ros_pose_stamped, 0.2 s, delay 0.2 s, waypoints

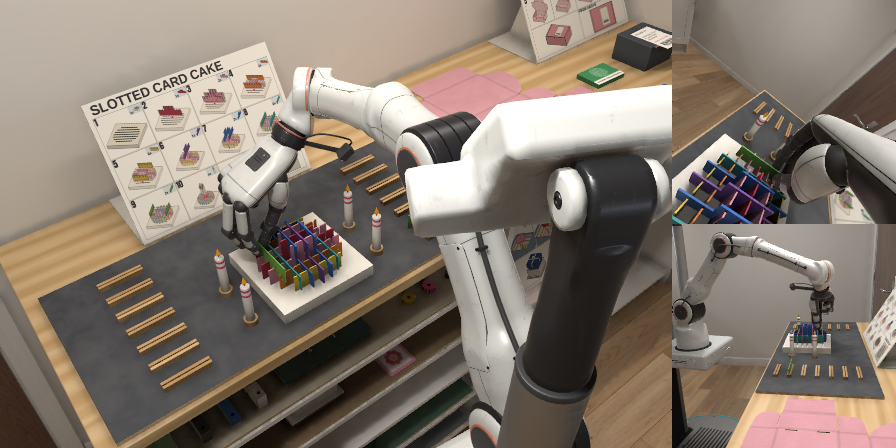R 643 120 93, 1 10 -99, -15 98 10, 1, tips 21 56 177, 34 78 177, 9 77 178, -15 61 79, -31 59 72. Base. Camera -227 401 914, 67 -34 -66, -49 -87 -4
pose: {position: {x: 0.6426, y: 0.1203, z: 0.0935}, orientation: {x: -0.074, y: 0.996, z: 0.049, w: 0.010}}
gripper: {position: 0.0006}
thumb: {thumb_x: 0.0212, thumb_y: 0.0557, thumb_z: 0.1765}
index: {index_x: 0.0340, index_y: 0.0777, index_z: 0.1775}
middle: {middle_x: 0.0091, middle_y: 0.0774, middle_z: 0.1780}
ring: {ring_x: -0.0147, ring_y: 0.0608, ring_z: 0.0794}
little: {little_x: -0.0312, little_y: 0.0593, little_z: 0.0723}
base: {forward: 0.0000, left: 0.0000, turn_left: 0.000}

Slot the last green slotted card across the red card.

pose: {position: {x: 0.6416, y: 0.0979, z: 0.1335}, orientation: {x: -0.029, y: 0.998, z: 0.046, w: 0.014}}
gripper: {position: 0.0156}
thumb: {thumb_x: 0.0212, thumb_y: 0.0482, thumb_z: 0.1765}
index: {index_x: 0.0340, index_y: 0.0855, index_z: 0.1775}
middle: {middle_x: 0.0091, middle_y: 0.0844, middle_z: 0.1780}
ring: {ring_x: -0.0146, ring_y: 0.0575, ring_z: 0.0887}
little: {little_x: -0.0304, little_y: 0.0561, little_z: 0.0797}
base: {forward: -0.0001, left: -0.0005, turn_left: 0.000}
